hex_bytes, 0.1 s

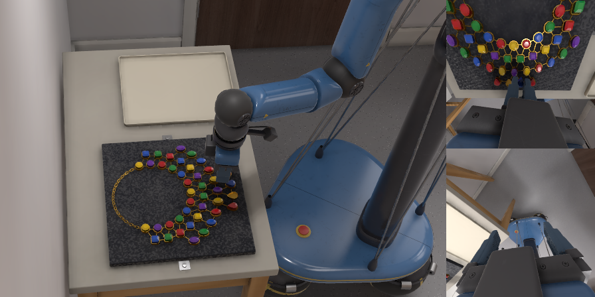R 83 1246 1545, 0 100 0, 44 0 90, 94. L 117 1324 968, -1 100 1, 3 -1 100, 13. Base. Camera 1387, 7 79 62, 100 -9 0

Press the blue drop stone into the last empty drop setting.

8008008008008008000007A579E8138037FD75DFFB800800800
